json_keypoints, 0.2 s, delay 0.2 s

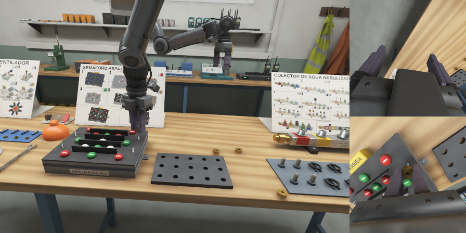R -30 -357 98, 0 0 -100, 68 -73 0, 24. L 461 -50 271, 0 0 -100, 0 -100 0, 94. Base. Camera -104 -979 399, 30 88 -38, 95 -30 4
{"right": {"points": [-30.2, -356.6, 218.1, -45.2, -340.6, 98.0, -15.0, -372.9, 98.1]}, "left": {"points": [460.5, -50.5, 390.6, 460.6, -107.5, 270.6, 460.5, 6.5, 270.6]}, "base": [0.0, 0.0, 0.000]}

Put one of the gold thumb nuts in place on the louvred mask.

{"right": {"points": [-29.4, -356.1, 206.4, -36.3, -348.7, 86.3, -22.2, -363.8, 86.4]}, "base": [-0.2, 0.1, 0.000]}
